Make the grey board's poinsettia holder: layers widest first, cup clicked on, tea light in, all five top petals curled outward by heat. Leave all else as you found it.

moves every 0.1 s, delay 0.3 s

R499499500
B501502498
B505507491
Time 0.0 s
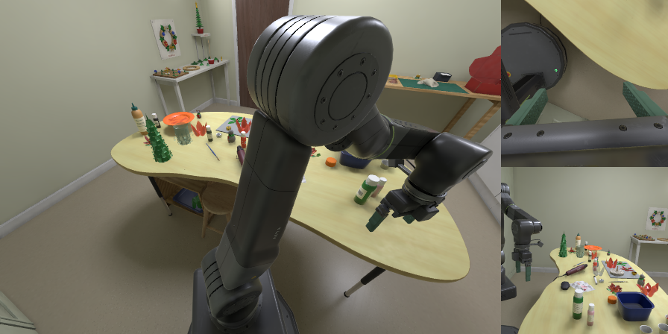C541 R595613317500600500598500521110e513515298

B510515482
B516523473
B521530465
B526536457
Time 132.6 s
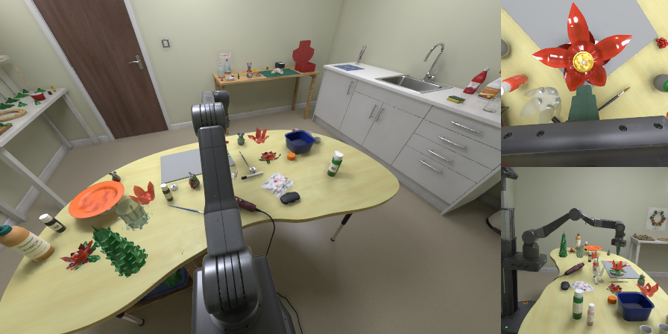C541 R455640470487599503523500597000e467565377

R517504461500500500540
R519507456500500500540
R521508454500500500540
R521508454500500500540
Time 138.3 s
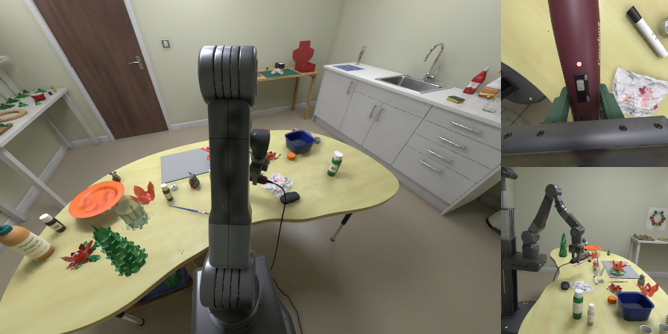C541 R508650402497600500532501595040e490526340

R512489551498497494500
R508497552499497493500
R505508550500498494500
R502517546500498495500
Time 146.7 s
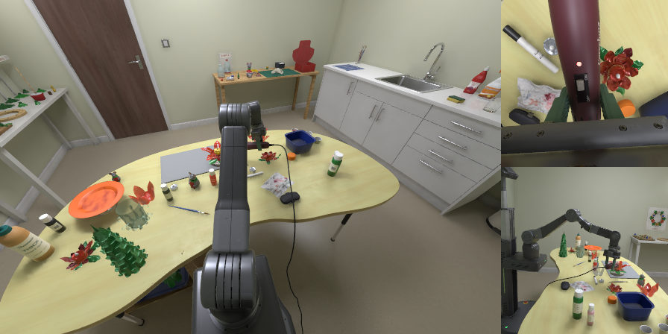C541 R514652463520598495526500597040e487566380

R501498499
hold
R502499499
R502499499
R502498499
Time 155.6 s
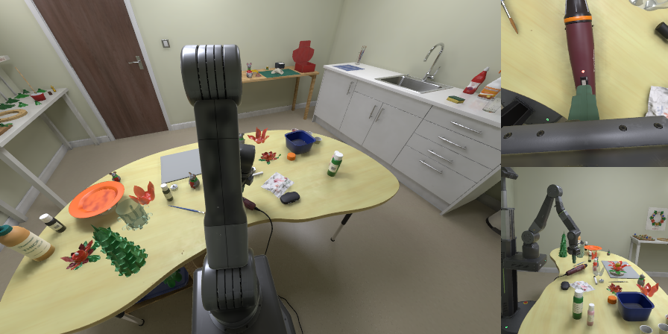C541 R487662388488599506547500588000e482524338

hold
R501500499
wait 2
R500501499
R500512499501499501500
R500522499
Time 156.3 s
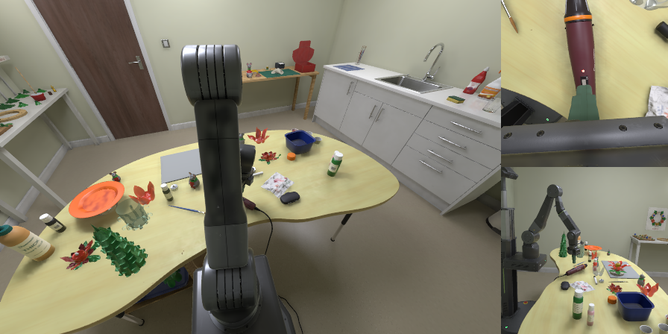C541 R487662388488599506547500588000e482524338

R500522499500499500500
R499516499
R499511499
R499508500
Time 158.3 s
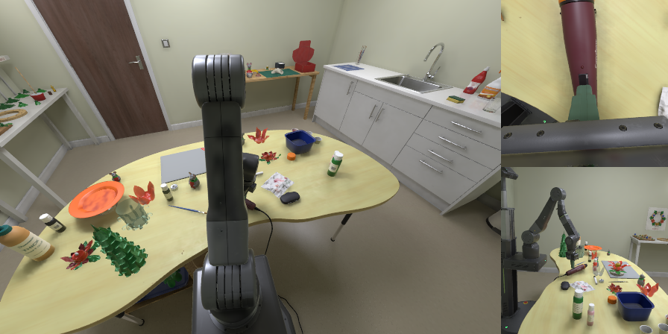C541 R490670386487599506546500589000e484528344

R500468499500500500540
R500477499500500500540
R500488499500500500535
hold
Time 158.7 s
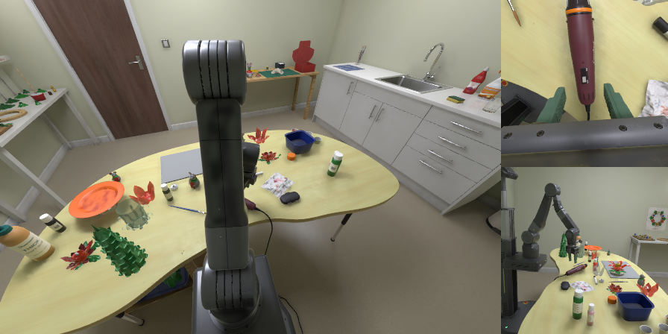C541 R490656386487599506546500589076e485521332

hold
hold
hold
R513499497
R527499494
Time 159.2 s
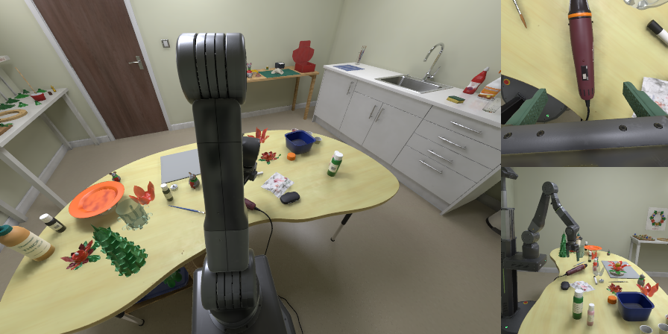C541 R490653386487599506546500589110e485520329

R538500492
R544500491
R548500490
R548500490
R547500490
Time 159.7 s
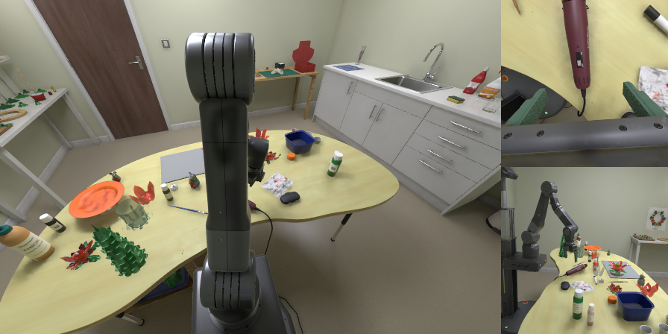C541 R503653384487599506546500589110e492520329

R547499490
R547499489500500499500
R546500490
R537500492
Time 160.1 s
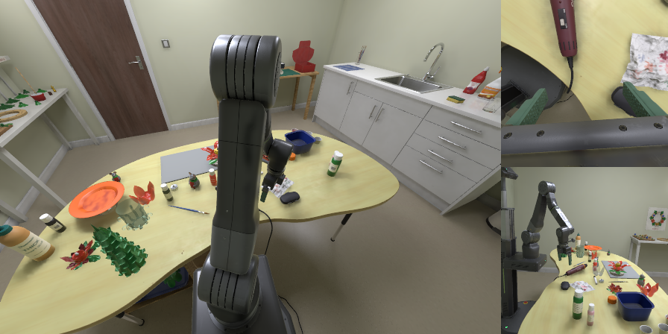C541 R523653380487599507546500589110e501521329

R526499494
R513499497
R504500499
hold
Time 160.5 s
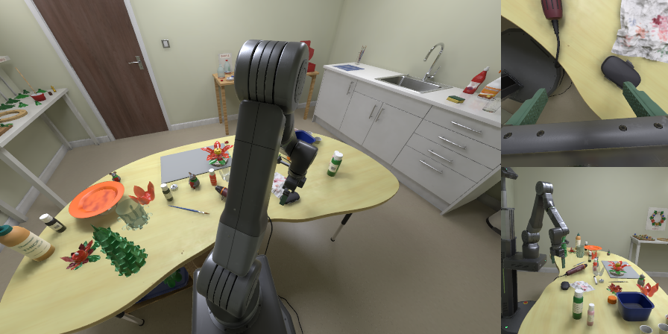C541 R541653377487599507546500589110e509523329

hold
hold
R499499499
R498499499
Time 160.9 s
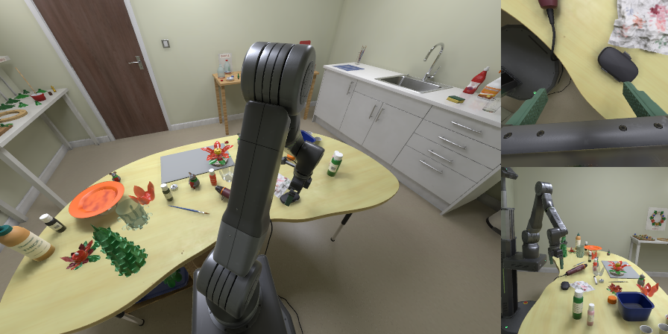C541 R543653376487599507546500589110e510523330

hold
hold
R499499500
hold
hold
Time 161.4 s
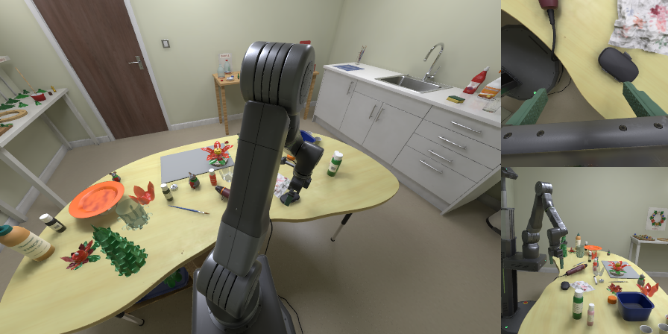C541 R543653376487599507546500589110e510523329

hold
hold
hold
hold
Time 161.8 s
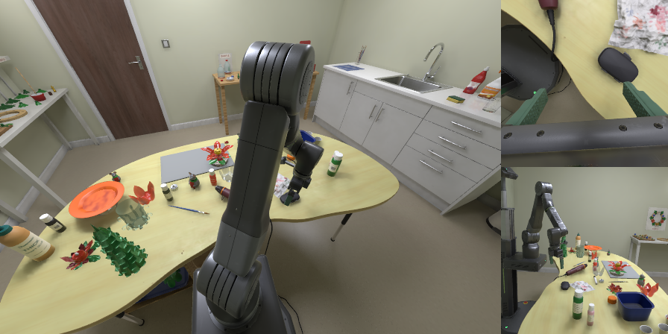C541 R543653376487599507546500589110e510523329

hold
hold
hold
hold
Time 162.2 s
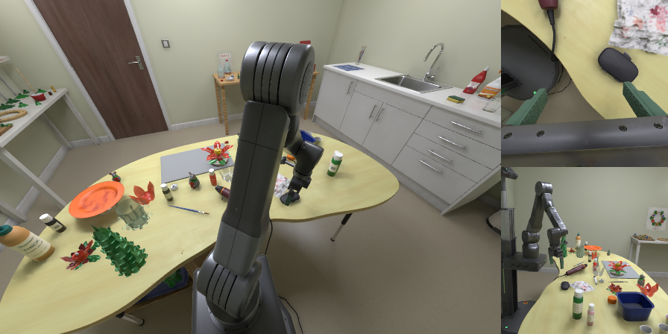C541 R543653376487599507546500589110e510523329

done
